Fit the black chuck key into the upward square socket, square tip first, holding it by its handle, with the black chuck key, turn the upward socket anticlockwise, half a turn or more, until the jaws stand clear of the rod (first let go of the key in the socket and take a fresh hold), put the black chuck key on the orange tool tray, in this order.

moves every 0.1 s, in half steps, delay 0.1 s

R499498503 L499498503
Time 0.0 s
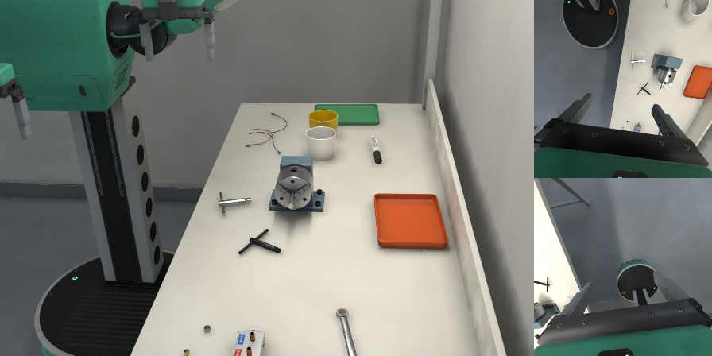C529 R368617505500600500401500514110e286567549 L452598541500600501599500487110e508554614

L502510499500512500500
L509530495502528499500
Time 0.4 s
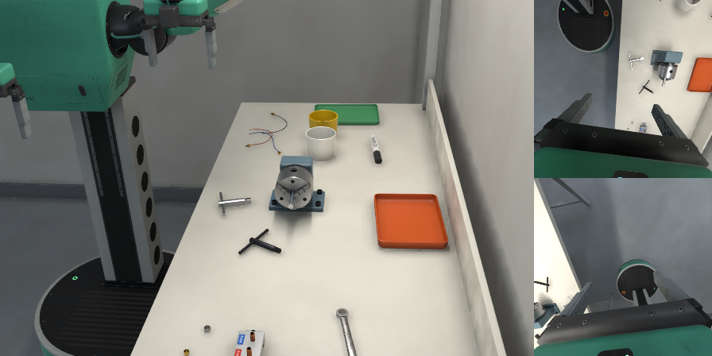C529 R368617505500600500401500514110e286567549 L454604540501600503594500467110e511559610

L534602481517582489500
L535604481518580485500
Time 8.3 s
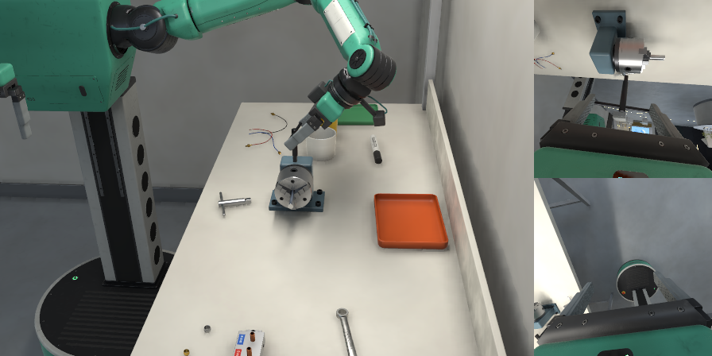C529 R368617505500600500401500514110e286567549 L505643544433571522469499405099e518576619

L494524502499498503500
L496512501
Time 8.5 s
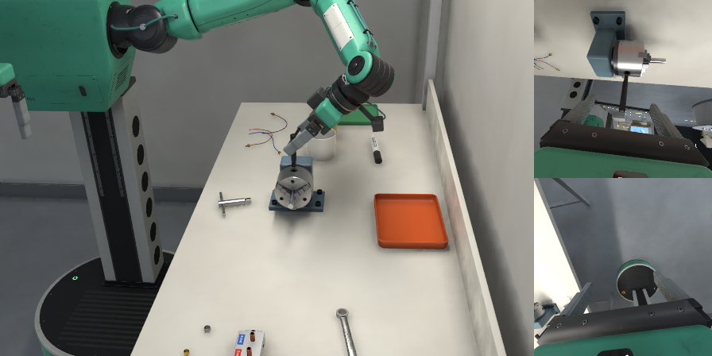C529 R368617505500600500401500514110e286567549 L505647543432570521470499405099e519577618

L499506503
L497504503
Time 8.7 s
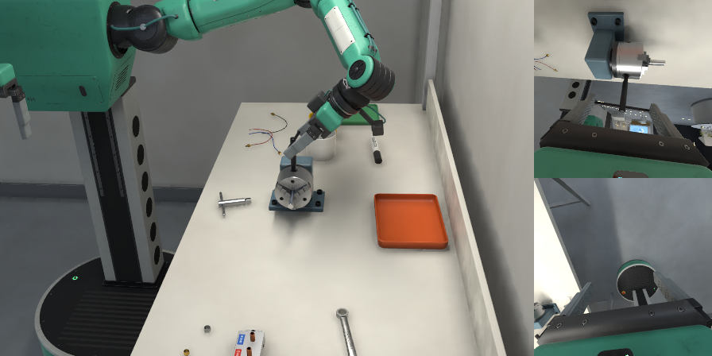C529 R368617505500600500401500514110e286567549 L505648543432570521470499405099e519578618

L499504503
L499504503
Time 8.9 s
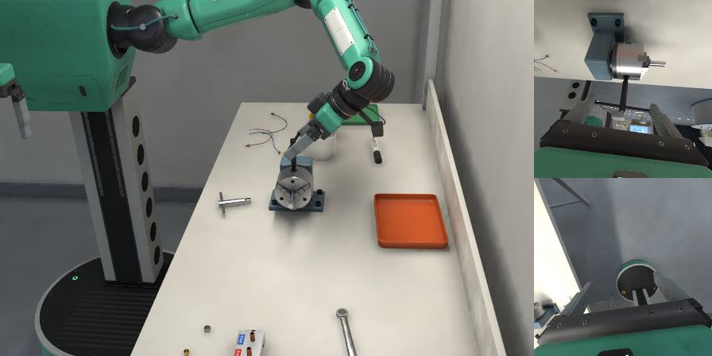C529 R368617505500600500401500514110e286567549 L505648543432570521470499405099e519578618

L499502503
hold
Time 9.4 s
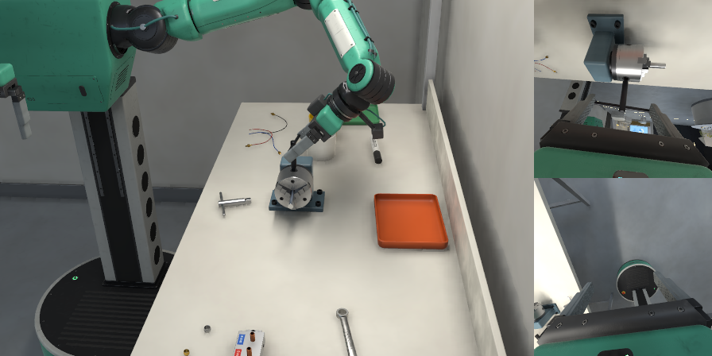C529 R368617505500600500401500514110e286567549 L505649543432570521470499405099e519578618

L499504503
L499504503499500498511
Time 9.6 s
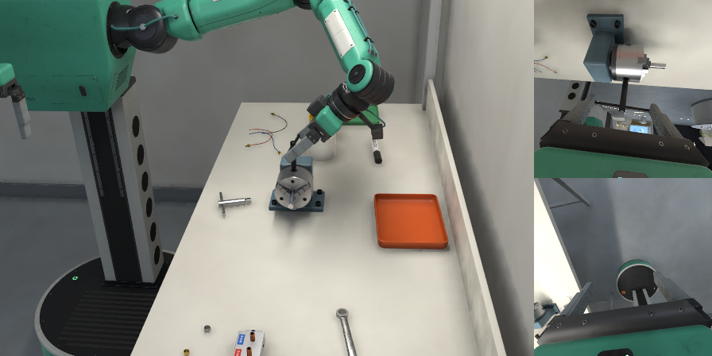C529 R368617505500600500401500514110e286567549 L504650543432570520470499405099e519579618

hold
hold
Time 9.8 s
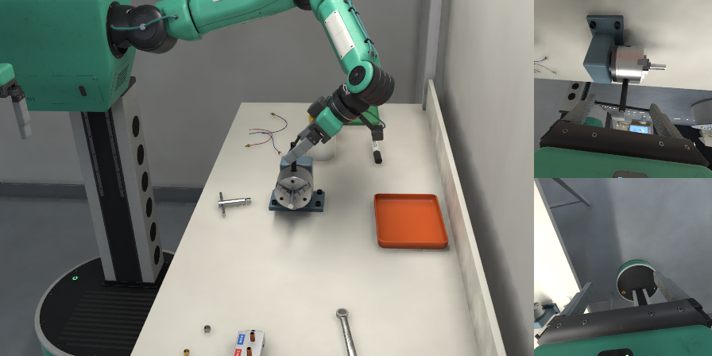C529 R368617505500600500401500514110e286567549 L505650543432570520470499405104e519579618

hold
hold
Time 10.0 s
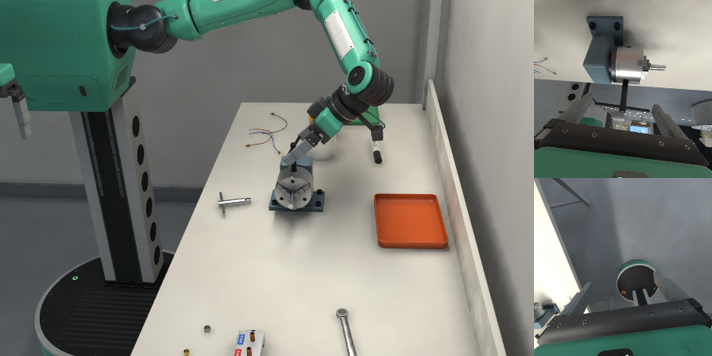C529 R368617505500600500401500514110e286567549 L505651543432571520470499405110e519579618

hold
L499494503496500484500
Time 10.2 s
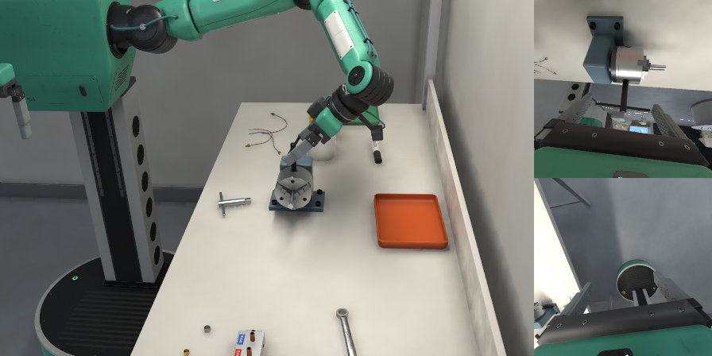C529 R368617505500600500401500514110e286567549 L505650543432571520470499405110e519579618

L501490502493500469500
L501484502487500454500e479432523
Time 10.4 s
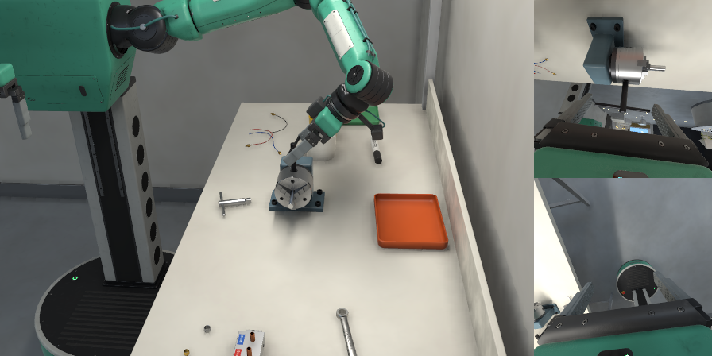C529 R368618505500600500401500514110e286567549 L505651543435574520470499405110e519577619

L499482503484500444500
L497480503482498440500
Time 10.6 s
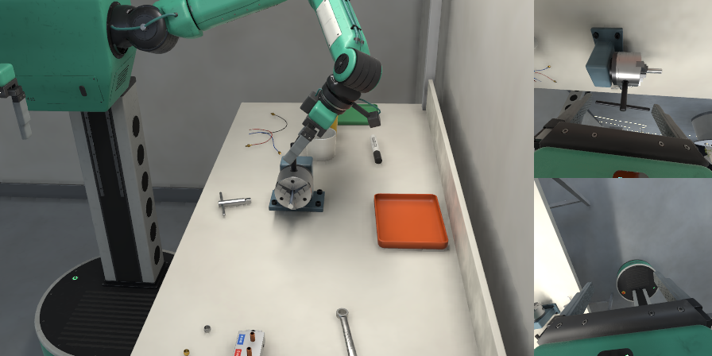C529 R368617505500600500401500514110e286567549 L505649543453587515470500405110e515565623

L494480502482498440500
L494484502486500450500
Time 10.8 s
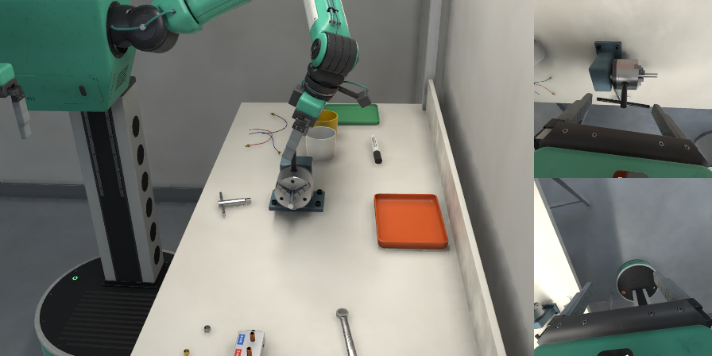C529 R368617505500600500401500514110e286567549 L505647543468594510470500405110e513561625

L492488503489500464500e468446501
L495492504494500477500
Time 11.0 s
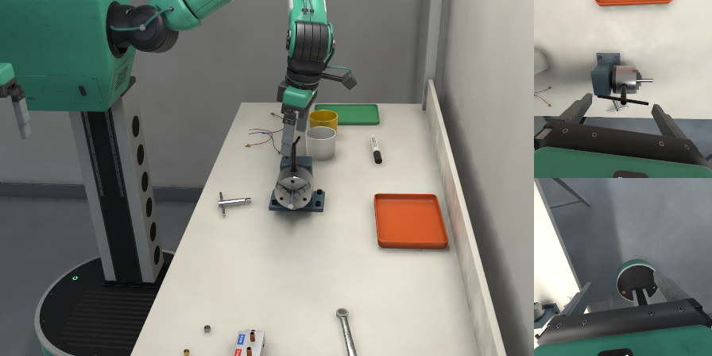C529 R368617505500600500401500514110e286567549 L504646543487599504470500405110e509553627

L497496503495500487500
L499498503497500492500
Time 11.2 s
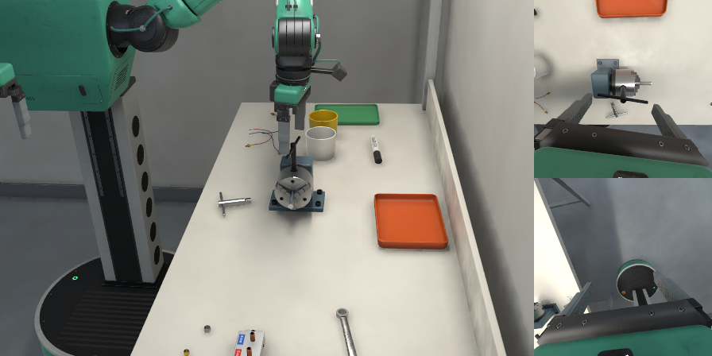C529 R368617505500600500401500514110e286567549 L504645544497600501470500405110e506548627

hold
hold
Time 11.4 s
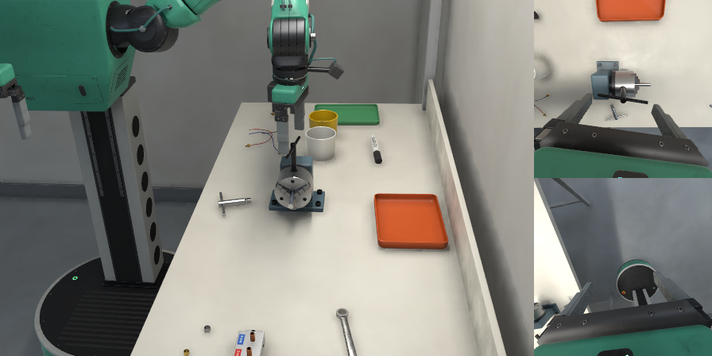C529 R368618505500600500401500514110e286567549 L504645544500600500470500405110e505547628

hold
hold
L499508503
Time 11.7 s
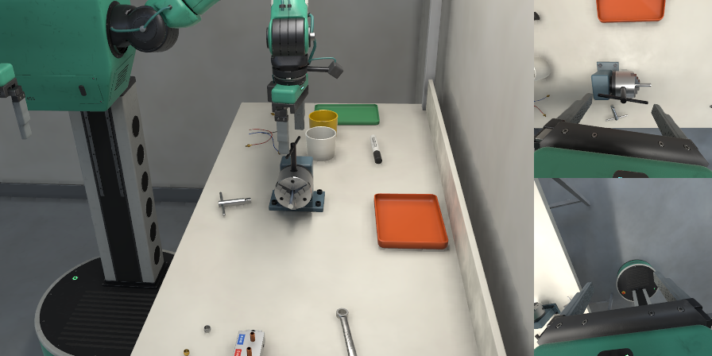C529 R368617505500600500401500514110e286567549 L504645544500600500470500405110e505547628

L501518502500498500500
L501520502
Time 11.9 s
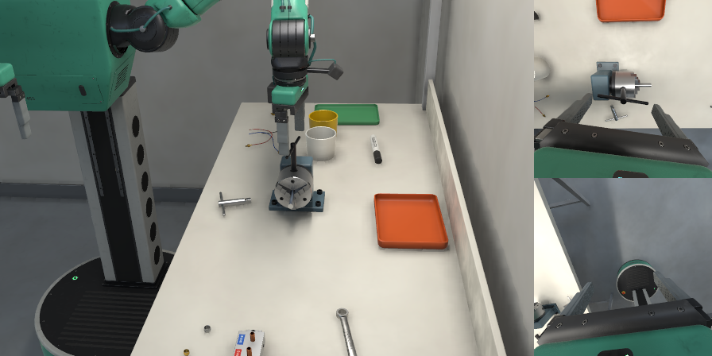C529 R368617505500600500401500514110e286567549 L504647544500600500470500405110e505547627

L499514503
L497508503
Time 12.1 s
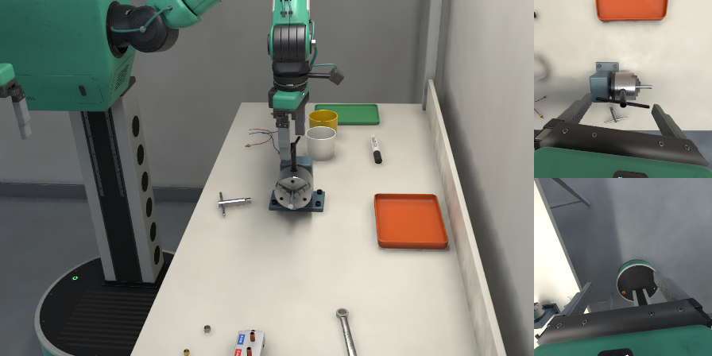C529 R368617505500600500401500514110e286567549 L504649543500600500471500404110e506548626

L497504503
hold
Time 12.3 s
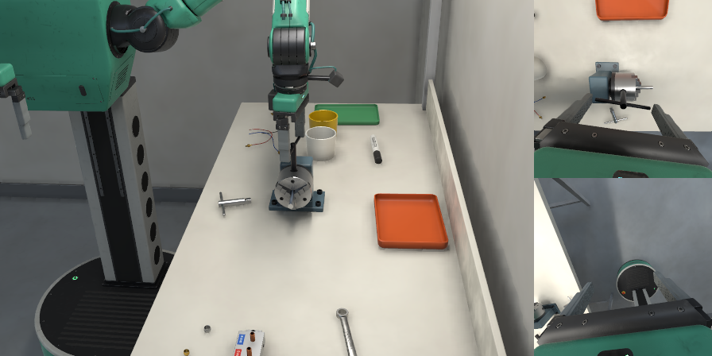C529 R368617505500600500401500514110e286567549 L504650544500600500471500404110e506549626

hold
L499498503500500500460
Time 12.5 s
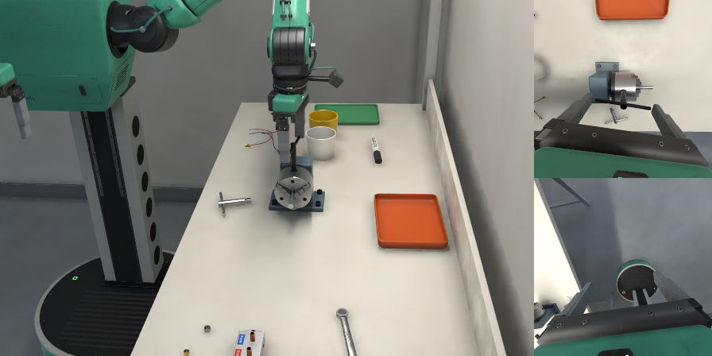C529 R368617505500600500401500514110e286567549 L504650544500600500471500404110e506549626

L499498503500500500460
L499496503500500500460
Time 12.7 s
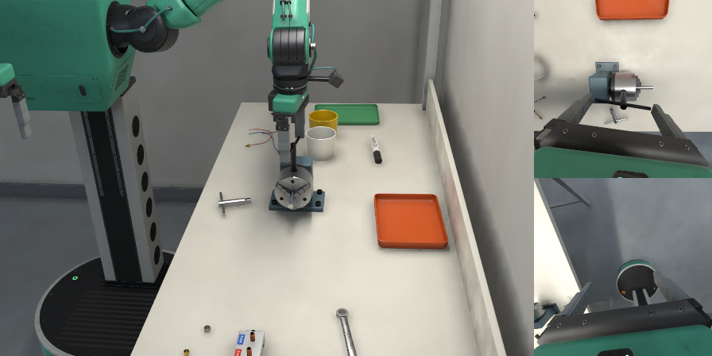C529 R368617505500600500401500514110e286567549 L504650544500600500471500404100e506549626

L499496503500500500490
L499498503500498500490
L499498503500484500490
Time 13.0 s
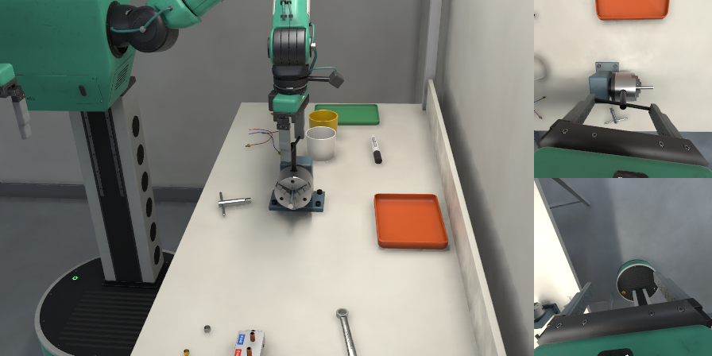C529 R368617505500600500401500514110e286567549 L504650544500600500471500404099e506549626

L498496501500464500500e491486486
L498496501500434500500
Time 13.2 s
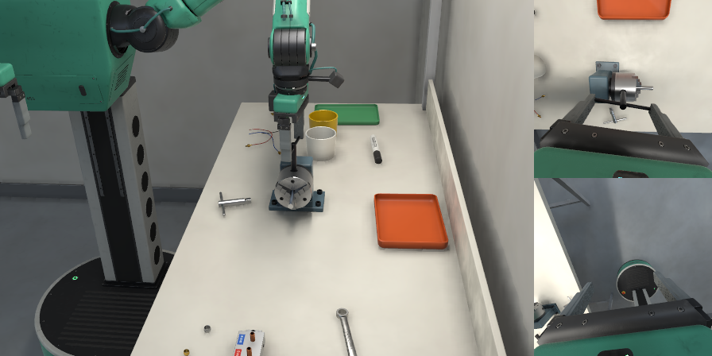C529 R368617505500600500401500514110e286567549 L504650544500600500479500402099e505548625

L498496501498410501500e476466475
L498498501498400501500
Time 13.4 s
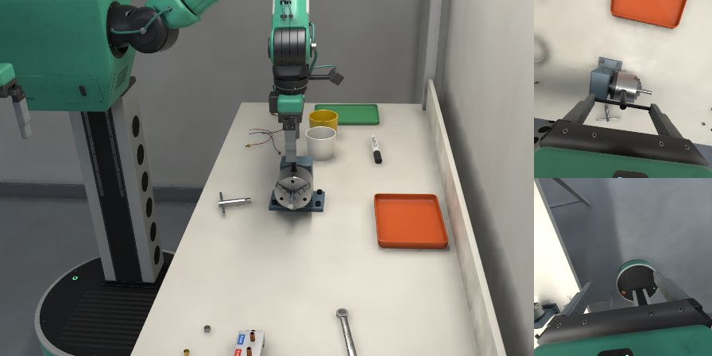C529 R368617505500600500401500514110e286567549 L504650544499600501498501400099e504546624

L498498501500400500500e468460465
L498498501500398500500
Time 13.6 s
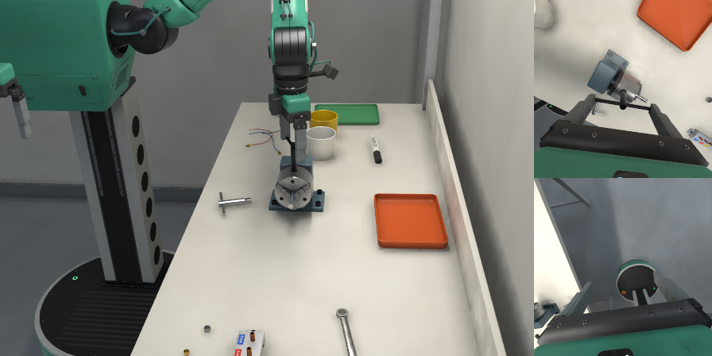C529 R368617505500600500401500514110e286567549 L504650544499600500534500406099e501542621

L499498503500398500500e482482481
L499496503498398501500e499500496
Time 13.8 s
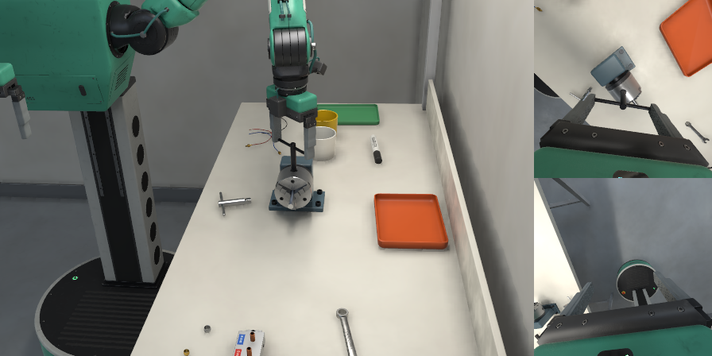C529 R368617505500600500401500514110e286567549 L504650543500600500567500426099e497537618

L500496504498400501500e504504499
L497496503498398501500e500500494
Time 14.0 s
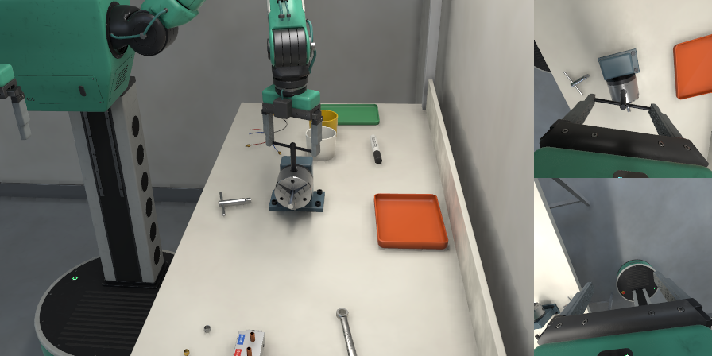C529 R368618505500600500401500514110e286567549 L504650543500600500590500456099e496537617

L497496503500396500500e499500492
L497498503501398502500e504506494
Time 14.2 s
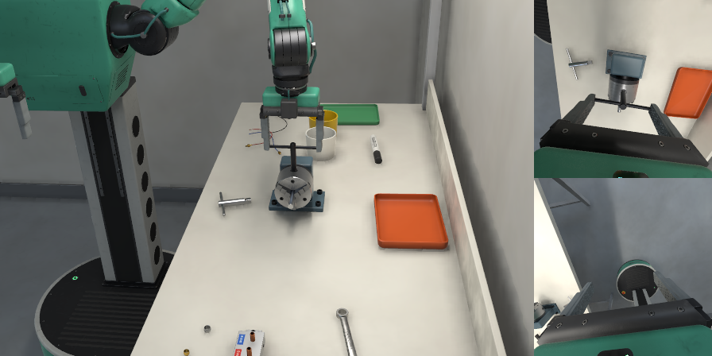C529 R368617505500600500401500514110e286567549 L504650543500600499600500503099e496536617

L497498503499398503500e511512502
L497496503499400503500e510512503
